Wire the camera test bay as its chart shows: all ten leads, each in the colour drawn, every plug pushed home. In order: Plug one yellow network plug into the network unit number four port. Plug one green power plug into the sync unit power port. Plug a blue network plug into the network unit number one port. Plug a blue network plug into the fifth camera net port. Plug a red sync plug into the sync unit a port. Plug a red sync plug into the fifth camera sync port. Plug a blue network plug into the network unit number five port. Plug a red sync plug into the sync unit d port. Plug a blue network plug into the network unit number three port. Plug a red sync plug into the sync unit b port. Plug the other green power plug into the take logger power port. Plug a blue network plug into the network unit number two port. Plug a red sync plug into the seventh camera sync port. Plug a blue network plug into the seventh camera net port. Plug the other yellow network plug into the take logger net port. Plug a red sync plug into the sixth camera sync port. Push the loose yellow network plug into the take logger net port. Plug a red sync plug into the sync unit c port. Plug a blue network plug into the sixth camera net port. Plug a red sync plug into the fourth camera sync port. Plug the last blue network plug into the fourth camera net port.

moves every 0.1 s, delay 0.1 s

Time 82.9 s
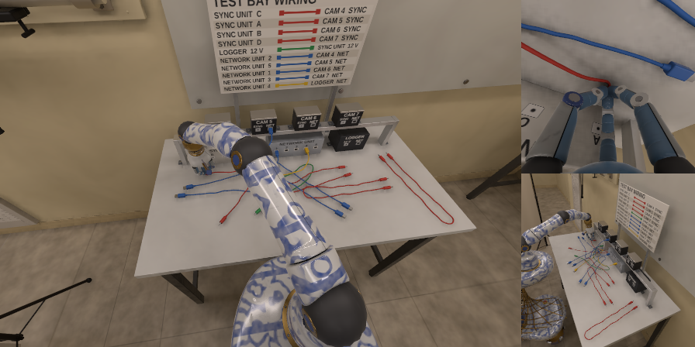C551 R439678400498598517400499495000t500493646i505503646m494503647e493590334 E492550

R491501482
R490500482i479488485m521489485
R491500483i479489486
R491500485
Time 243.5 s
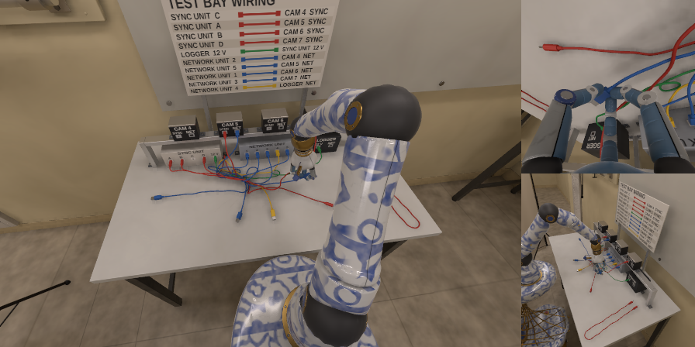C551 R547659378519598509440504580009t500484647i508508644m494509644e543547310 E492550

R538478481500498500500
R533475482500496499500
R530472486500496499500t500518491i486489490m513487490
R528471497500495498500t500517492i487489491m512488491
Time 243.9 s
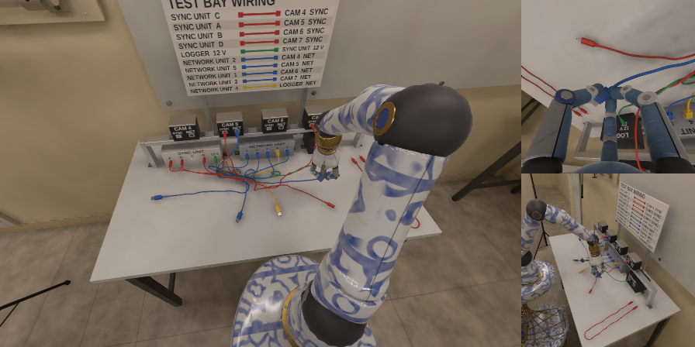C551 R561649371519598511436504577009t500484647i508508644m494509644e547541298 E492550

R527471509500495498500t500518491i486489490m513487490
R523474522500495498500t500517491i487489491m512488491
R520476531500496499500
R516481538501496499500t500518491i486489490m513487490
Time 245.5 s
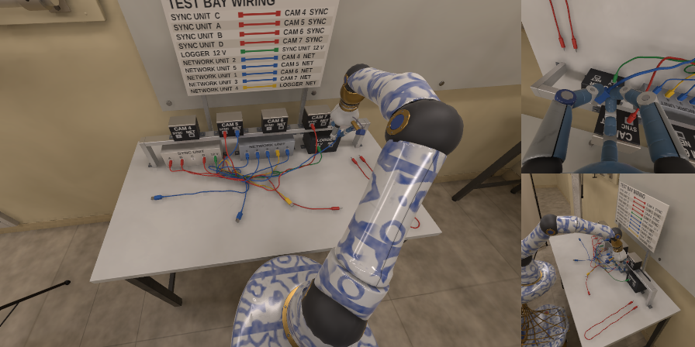C551 R573633407509597524401506513008t500484647i507507644m494509644e560555313 E492550

R497510512500475500500e516516508
R497510512500477500500t500521489i483487487m516485487
R497508510501481500500t500517492i487489491m512488491
R498506508501486500500
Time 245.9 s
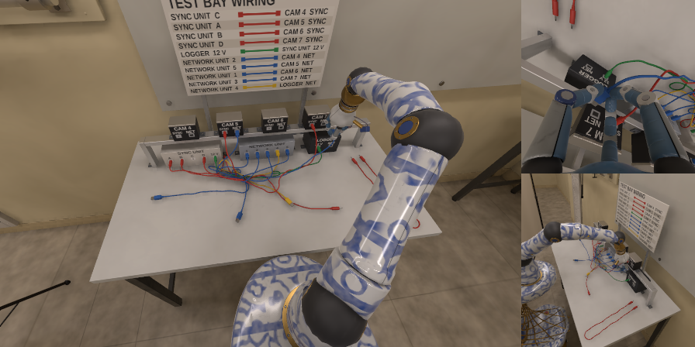C551 R571637413499597526403506476009t500484647i507507644m494509644e568563317 E492550

R499504505500491500500t500517491
hold
hold
R500499500
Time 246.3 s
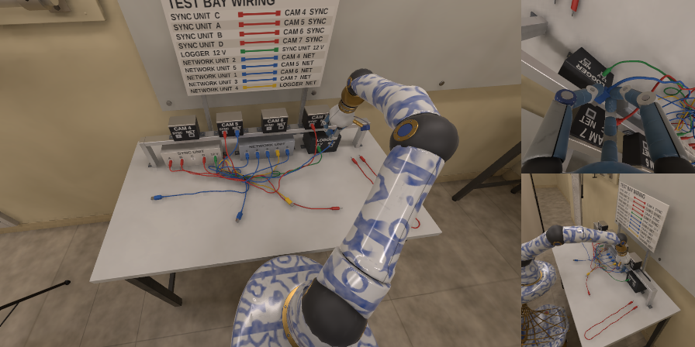C551 R571638414497597525406506468009t500484647i508508644m494509644e569565318 E492550

hold
R499500501
R496498503499500499500
R493497506498500497500
R490496508497500496500
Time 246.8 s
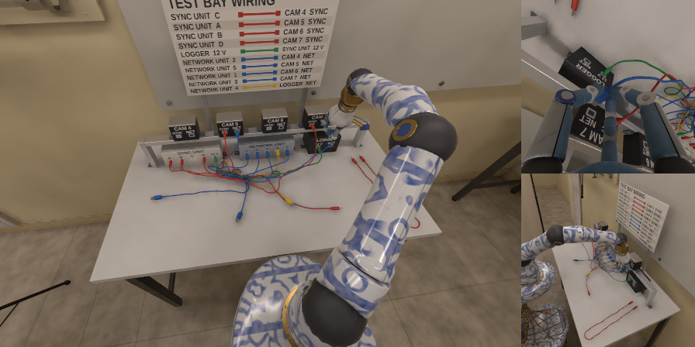C551 R570638415498597525406506468009t500484647i508508644m494509644e567565320 E492550

R491496509497500495500
R494497508
R497499507
R498501506
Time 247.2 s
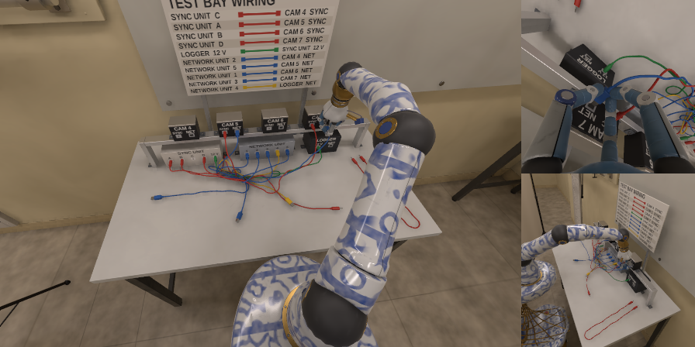C551 R567637418503598521406510468009t500484647i508508644m494509644e563568325 E492550

R498502505
R498501505
R498500505
R499498504505500501500
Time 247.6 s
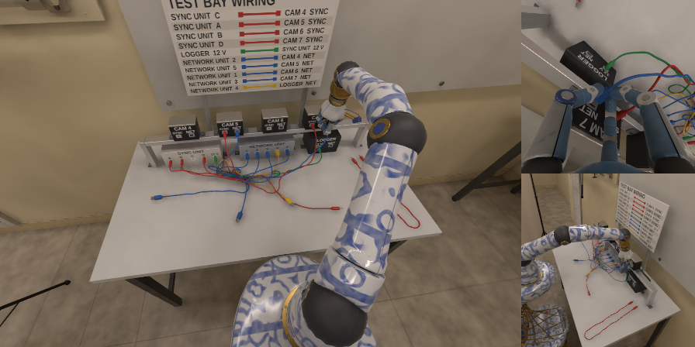C551 R566637420503598521406510468009t500484647i508508644m494509644e562570327 E492550

R499497502510499501500
R500496501509499501500t500519490i485488489m514487489
R499497501t500521489i483487487m516485487
Rt500523487i481486485m518484484
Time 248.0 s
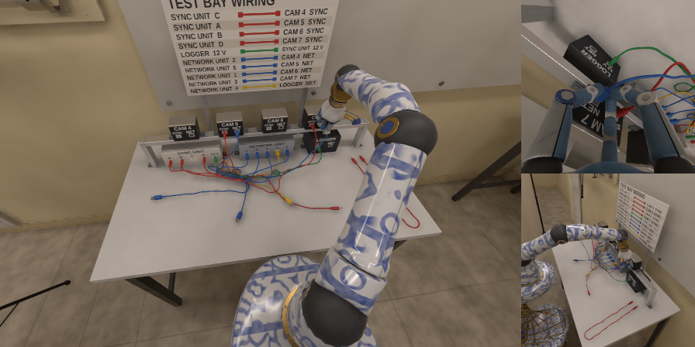C551 R566637421502595530406512468009t500484647i508508644m494509644e564566322 E492550

Ri480485485m519484484
Rt500524486i479485484m520483483
R500499503t500525485i479484483m521483482
R499499505
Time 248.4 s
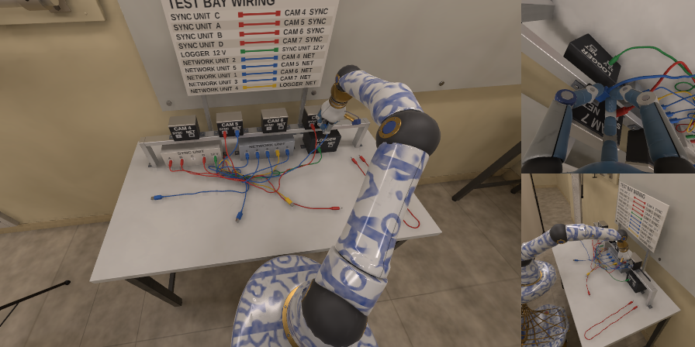C551 R566637421502595530406512468008t500484647i507507644m494508644e564566322 E492550

R499499507501500500500
R499499507
R498498508
R498499509
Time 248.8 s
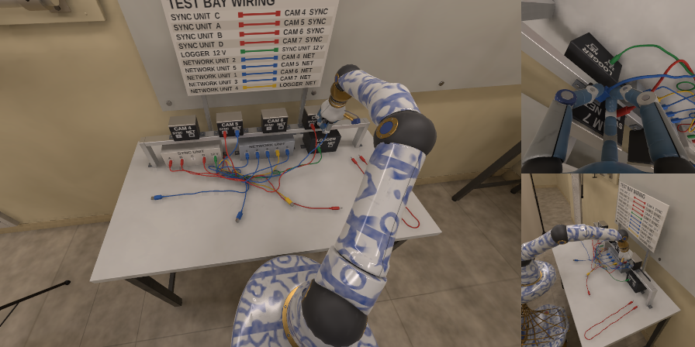C551 R566637423502595530406512468008t500484647i508507644m495509644e563567324 E492550

R498499509
hold
R498499507
hold
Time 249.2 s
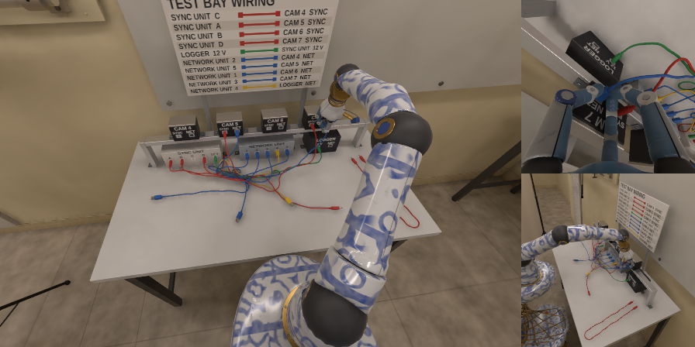C551 R565637424502595531406512468008t500484647i508507644m497509644e563568325 E492550

hold
hold
hold
hold
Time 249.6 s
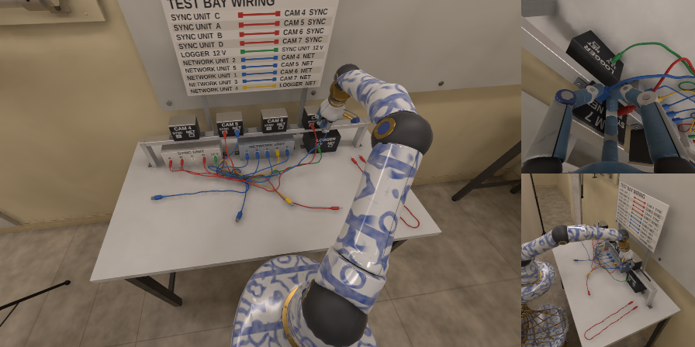C551 R565637424502595531406512468008t500484647i508507644m497509644e563568325 E492550

R500500502
R500500498
R500500498
hold
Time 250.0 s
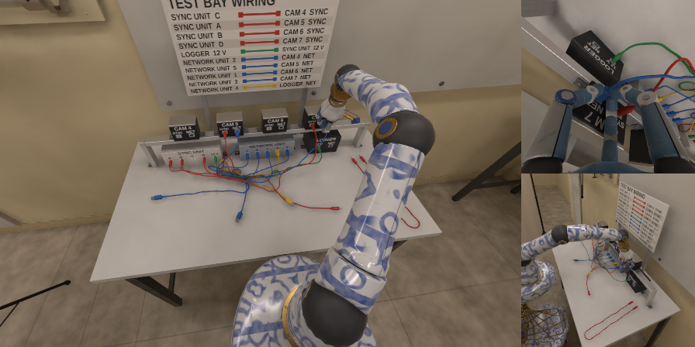C551 R566637423502595531406512468008t500484647i508507644m496509644e564567323 E492550

Rt500523487i481486485m517484485
Rt500519490i486489490m512487489
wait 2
R501499499
hold
Rt500520489i484488489m515486488
R501498499t500522487i482486486m517484485
Rt500525486i480485484m520483483
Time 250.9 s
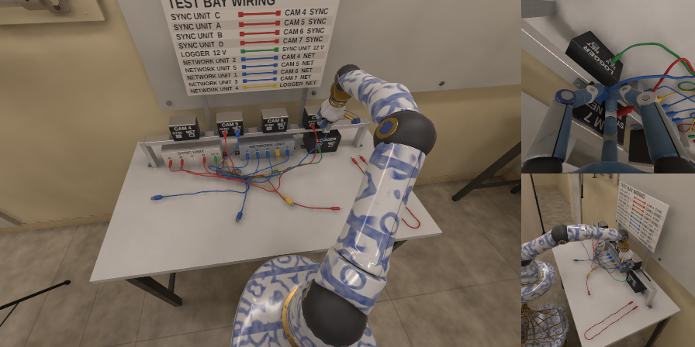C551 R566637423502595531406512468008t500484647i507507644m495509644e564567323 E492550

Rt500526485i479484483m521482482
R501499499t500523487i481486485m519485484
Rt500512493i493493494m507492494
Rt500499498i506501501m493500501
Rt500495500i512504503m487504503
R501499499t500495500i513504504m486504503
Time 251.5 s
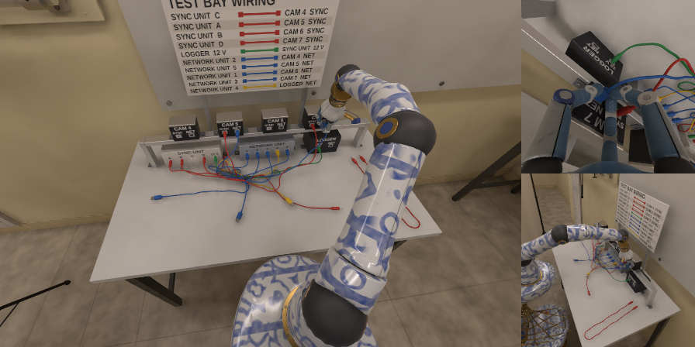C551 R566637423502595531406512468014t500482646i510509644m491510645e564567323 E492550

Rt500495500i513503503m486503502
Rt500498500i510501502m489501501
Rm489499501
R499500501t500501500i507500502
